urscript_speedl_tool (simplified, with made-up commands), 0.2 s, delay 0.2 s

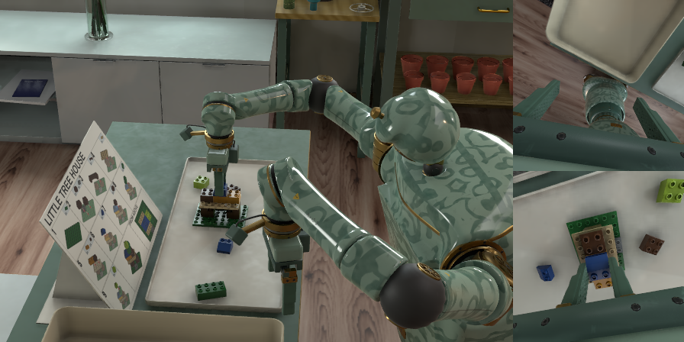R -82 1116 1767, 0 100 0, 10 0 99, 30. L 48 943 1171, 0 100 0, -18 0 98, 110. Base. Camera 2002, 0 52 86, 100 -1 0

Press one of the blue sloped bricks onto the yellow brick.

right: speedl(in_tool([-0.003, -0.003, 0.010, 0.00, 0.00, 0.00]), a=5)
right: rq_move(148)
left: speedl(in_tool([0.000, 0.000, 0.000, 0.00, 0.00, 0.00]), a=5)
left: rq_move(0)
set_base([0.000, 0.000, 0.00])
